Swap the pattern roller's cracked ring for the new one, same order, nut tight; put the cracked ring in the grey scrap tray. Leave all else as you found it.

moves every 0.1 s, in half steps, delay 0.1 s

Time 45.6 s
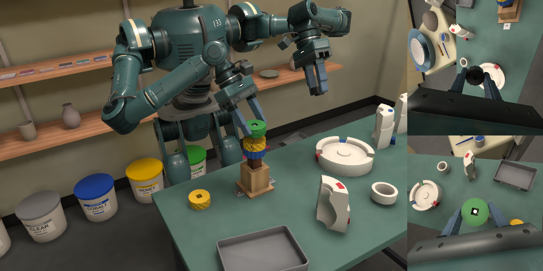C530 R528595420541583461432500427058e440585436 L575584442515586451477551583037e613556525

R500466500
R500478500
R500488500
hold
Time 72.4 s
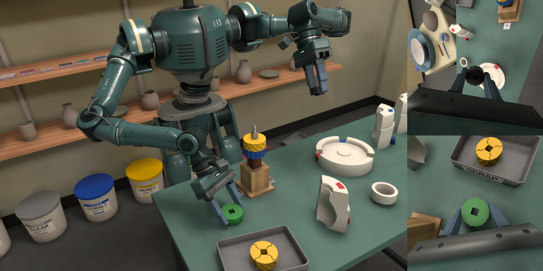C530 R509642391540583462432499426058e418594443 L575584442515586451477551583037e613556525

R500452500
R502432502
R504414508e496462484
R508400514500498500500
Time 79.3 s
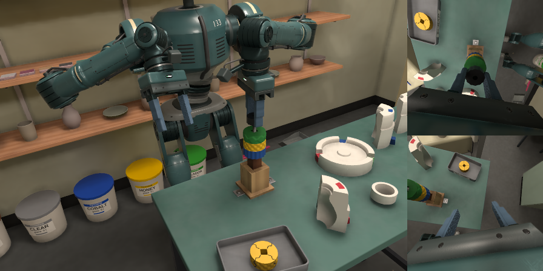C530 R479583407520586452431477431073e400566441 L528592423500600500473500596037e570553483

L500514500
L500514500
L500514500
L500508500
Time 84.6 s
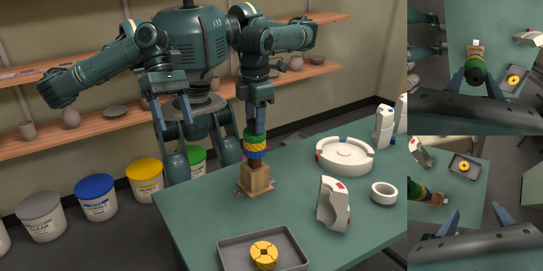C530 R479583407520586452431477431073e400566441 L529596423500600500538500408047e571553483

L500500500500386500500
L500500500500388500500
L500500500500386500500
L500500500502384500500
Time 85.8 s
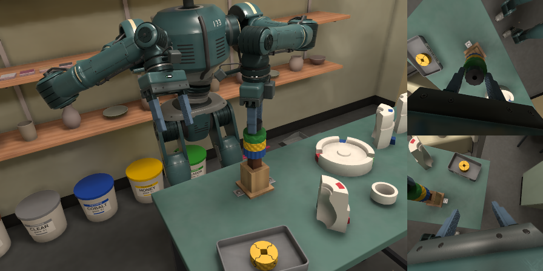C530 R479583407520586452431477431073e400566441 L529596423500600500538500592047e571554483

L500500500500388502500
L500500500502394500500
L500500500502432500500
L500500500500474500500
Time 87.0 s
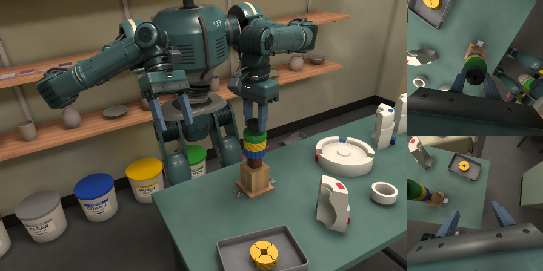C530 R479583407520586452431477431073e400566441 L529596423500600500442500582037e571555483

L500500500500608500500
L500500500500614500500
L500500500500614500500
L500500500500614500500
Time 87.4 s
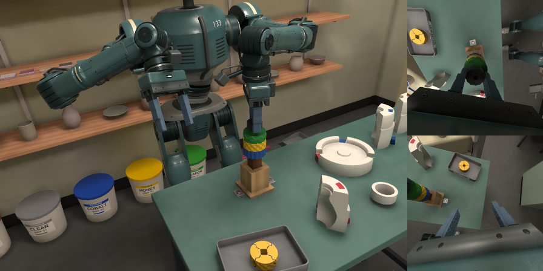C530 R479583407520586452431477431073e400566441 L529596423500600500509500600037e571554483

L500500502498614500500
L500500502498614500500
L500500500500614500500
L500500500500614498500
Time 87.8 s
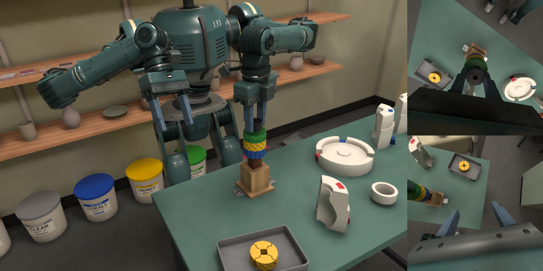C530 R479583407520586452431477431073e400566441 L529596423500600500572500569037e572554484

L500500500500614498500
L500500500500614500500
L502502500500614500500
L502502500498614500500
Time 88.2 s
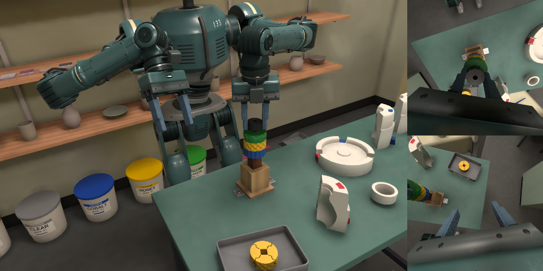C530 R479583407520586452431477431073e400566441 L529596423500600500599500484037e571553483

L502500500498614500500
L502502500500614500500
L500502500500614498500
L500502500498614498500
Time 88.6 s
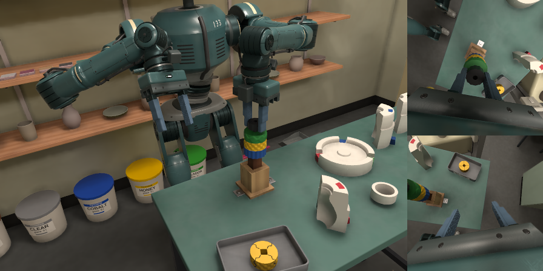C530 R479583407520586452431477431073e400566441 L529596423499600500555500417037e571553483

L500502500498614500500
L502502500500614500500
L502500500500614500500
L500500500500612500500
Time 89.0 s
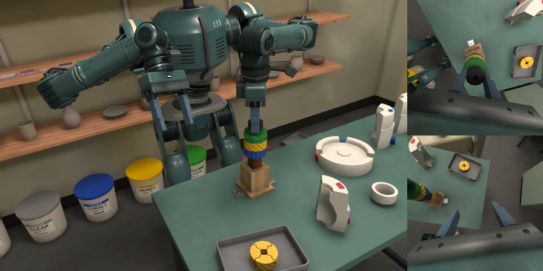C530 R479583407520586452431477431073e400566441 L529596423500600500475500403037e571553484

L500502500498614500500
L500502500498614500500
L500500500500614500500
L500500498500614500500
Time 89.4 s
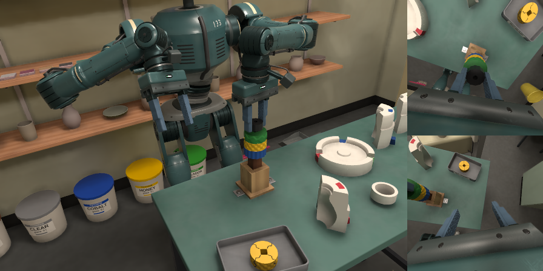C530 R479583407520586452431477431073e400566441 L529596423500600500418500443037e572553484

L500500498500614500500
L500500500498604500500
L500500500498568500500
L500500500500526500500
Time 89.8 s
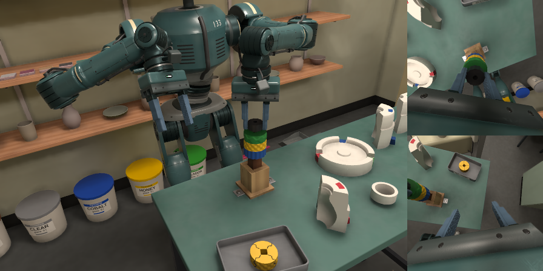C530 R479583407520586452431477431073e400566441 L529596423500600500404500530037e571553484

hold
hold
L500500500500500500510
hold
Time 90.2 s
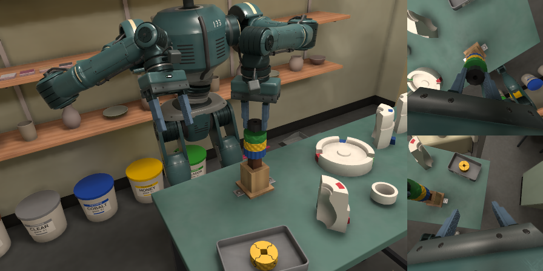C530 R479583407520586452431477431073e400566441 L529596423500600500409500540037e571553484

hold
hold
L500500500500492500500
L500500500500454500500
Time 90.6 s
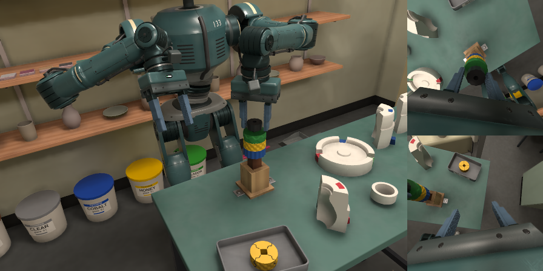C530 R479583407520586452431477431073e400566441 L529596423500600500409500540047e571553484

L500500500500414500500
L500500500500392500500
L500500500500386500500
L500500500500386500500
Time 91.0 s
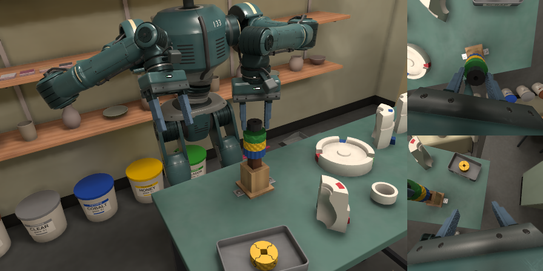C530 R479583407520586452431477431073e400566441 L529596423500600500400500501047e571553484

L500500500500388500500
L500500500500386502500
L500500500500386502500
L500500500502386500500e496508498
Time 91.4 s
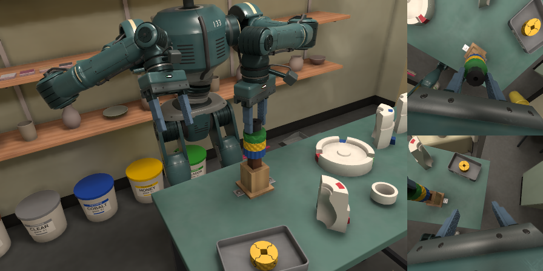C530 R479583407520586452431477431073e400566441 L529596423500600500439500421047e572553484

L500500500502386500500
L498502500500386500500
L500500500500386500500
L500500500500386500500
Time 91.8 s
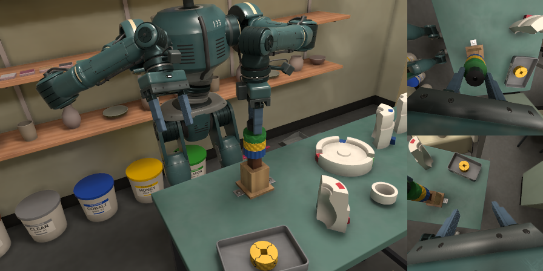C530 R479583407520586452431477431073e400566441 L529596423500600500517500401047e571554483

L500500500500386500500
L500500500500386500500
L500500500500388500500
L500500500500386500500
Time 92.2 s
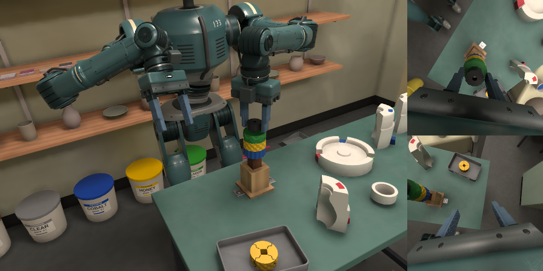C530 R479583407520586452431477431073e400566441 L529596423500600500584500446047e571554483

L500500500500388500500
L500500500500386500500
L500500500500386500500
L500500500500388500500
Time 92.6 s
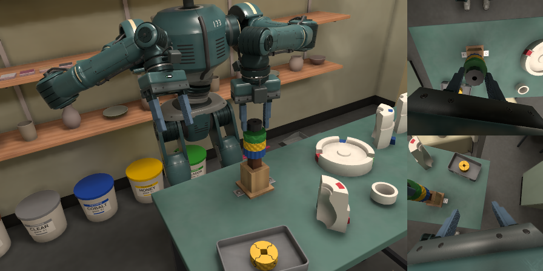C530 R479583407520586452431477431073e400566441 L529596423500600500597500525047e571553483

L500500500500388502500
L500500500500386502500
L502500500502386500500
L500500500502386500500e496510498
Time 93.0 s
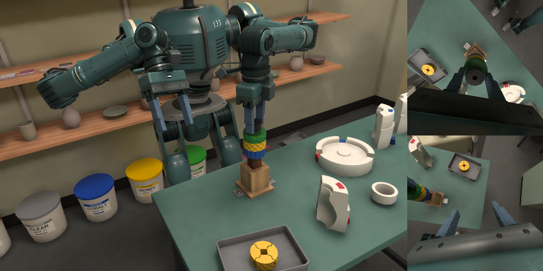C530 R479583407520586452431477431073e400566441 L529596423500600499548501588047e572554484

L500500500500386500500
L500500500500386500500
L500500500502394500500
L498500500500434502500
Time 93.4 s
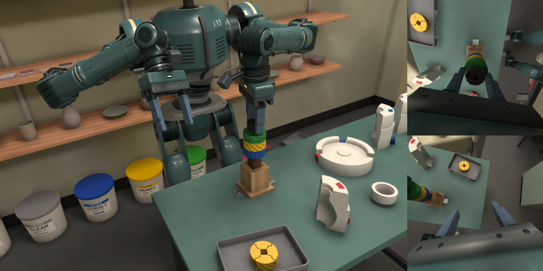C530 R479583407520586452431477431073e400566441 L529596423500600500477500597047e571555483

L500500500500474500500
hold
L500500500500500500481
hold
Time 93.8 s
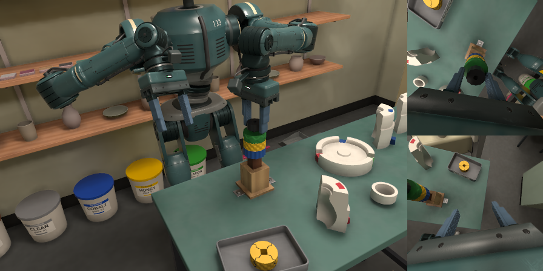C530 R479583407520586452431477431073e400566441 L529596423500600500441500581047e571555483

hold
hold
hold
hold
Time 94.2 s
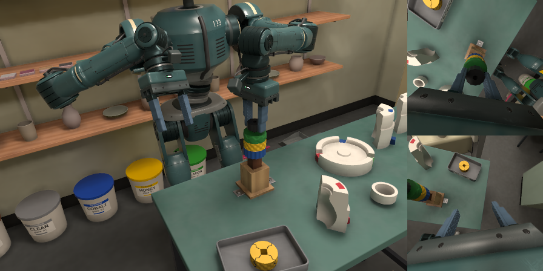C530 R479583407520586452431477431073e400566441 L529596423500600500441500581037e571555483

L500500500500508500500
L500500500500546500500
L500500500500586500500
L500500500500608500500
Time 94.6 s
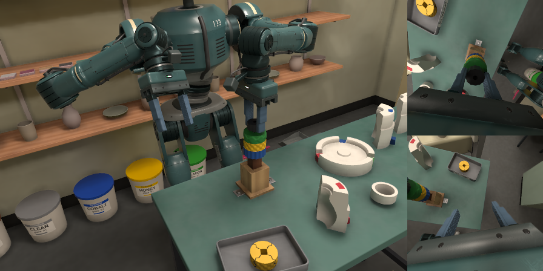C530 R479583407520586452431477431073e400566441 L529596423500600500452500588037e571555483

L500500500500614500500
L500500500500614500500
L500500500500612500500
L500500500500612500500
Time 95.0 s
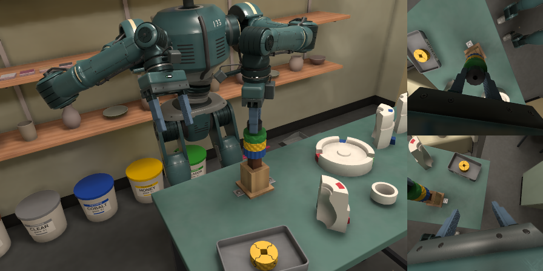C530 R479583407520586452431477431073e400566441 L529596423500600500540500592037e571554483

L500500502498612498500
L500500502498614498500
L502502500500614500500
L502502500500612500500
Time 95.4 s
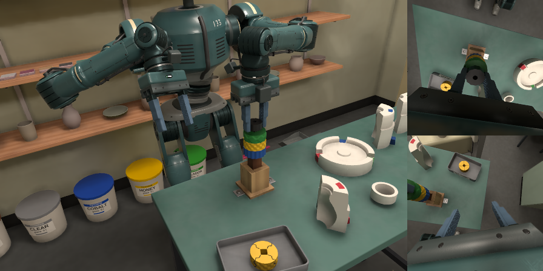C530 R479583407520586452431477431073e400566441 L529596423500600500594500534037e571554483

L502502500500614500500
L500502500498614498500
L500502500498612498500
L502502500498614500500
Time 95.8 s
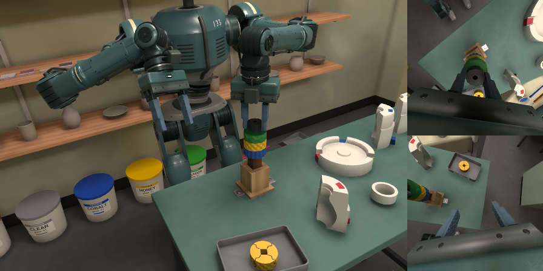C530 R479583407520586452431477431073e400566441 L529596423500600500593500463037e571554483

L502502500500614500500
L502502500500614500500
L500502500498614498500
L500502500498614500500
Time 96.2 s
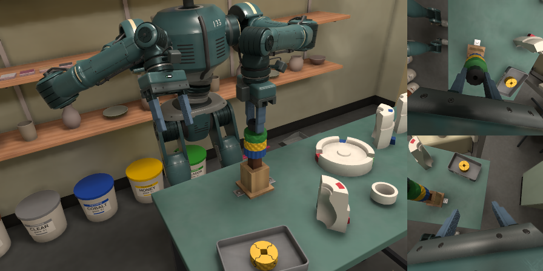C530 R479583407520586452431477431073e400566441 L529596423500600500527500404037e571553483

L502502498500614500500
L502502498500614500500
L500502500498612500500
L500502500498614500500
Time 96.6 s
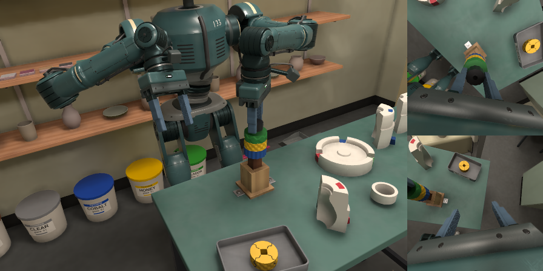C530 R479583407520586452431477431073e400566441 L529596423500600500447500415037e571553483

L500502500500614500500
L500502498500616500500
L500502500500614500500
L500502500500614500500
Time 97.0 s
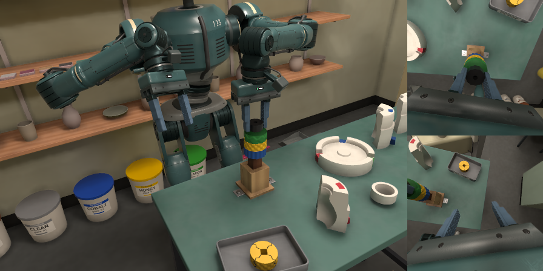C530 R479583407520586452431477431073e400566441 L529596423500600500402500481037e571553484

L500502500500606500500
L500502500500568500500
hold
L500500500500504500500
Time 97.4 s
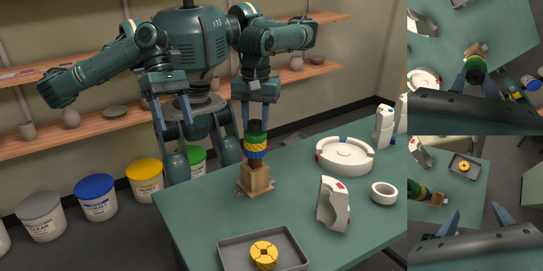C530 R479583407520586452431477431073e400566441 L529596423500600500409500540037e571553484

hold
L500500500500500500510
hold
hold
hold
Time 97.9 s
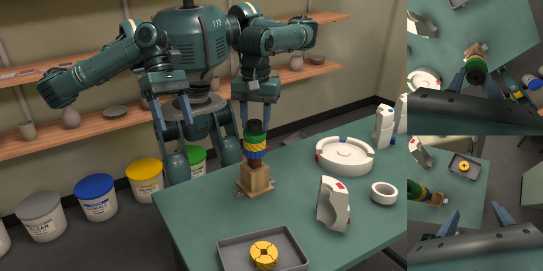C530 R479583407520586452431477431073e400566441 L529596423500600500409500541044e572553484

L500500500500492500500
L500500500500454500500
L500500500500414500500
L500500500500390500500
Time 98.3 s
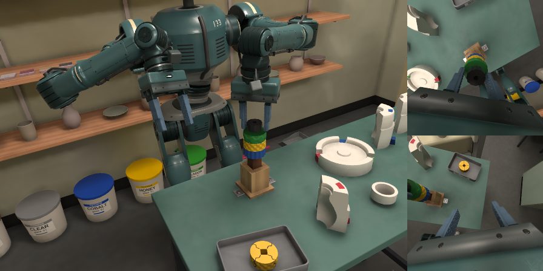C530 R479583407520586452431477431073e400566441 L529596423500600500404500529047e572553484

L500500500500388500500
L500500500500388502500
L498500500500386502500
L500500500502386502500
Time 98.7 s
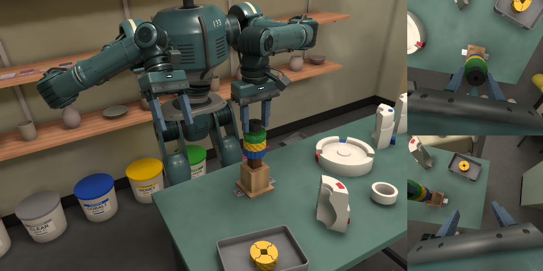C530 R479583407520586452431477431073e400566441 L529596423500600500413500451047e572553484

L500500500502386500500
L500500500500388500500e498508498
L500500500500386500500
L500502500500386500500
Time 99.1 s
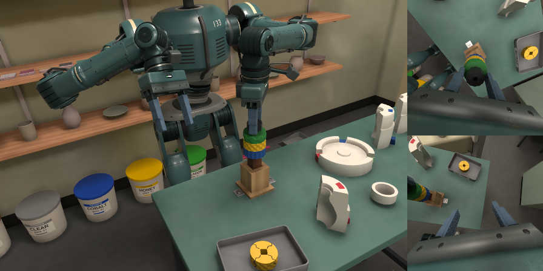C530 R479583407520586452431477431073e400567441 L529596423500600500467500406047e571553484

L500500500500386500500
L500500500500388500500
L500500500500388500500
L500500500500388500500
